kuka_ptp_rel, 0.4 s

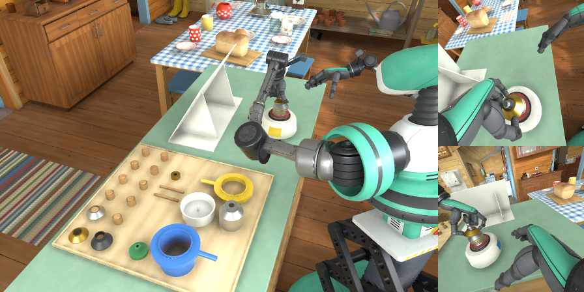R joints 67 37 -39 84 -84 63 -161, 612 -72 139, -28 71 -65, 92 39 4, 96, tips 15 -12 123, 21 106 124, 4 106 125, -13 107 122, -28 104 102. L joints 83 34 -50 88 67 -94 39, 591 114 134, -31 -16 -94, -94 17 28, 31, tips 17 -16 108, 16 -79 109, 6 -45 63, -10 -43 56, -22 -41 51. Torso joints 166. Base. Camera -422 748 858, 73 -27 -63, -35 -94 0

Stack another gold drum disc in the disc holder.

R: PTP_REL {A1 -0.01, A2 -0.01, A3 0.01, A4 -0.06, A5 0.03, A6 0.01, A7 -0.06}
L: PTP_REL {A1 -4.70, A2 4.74, A3 1.43, A4 8.87, A5 -4.51, A6 7.90, A7 1.34}
L: GRIP(16.3)
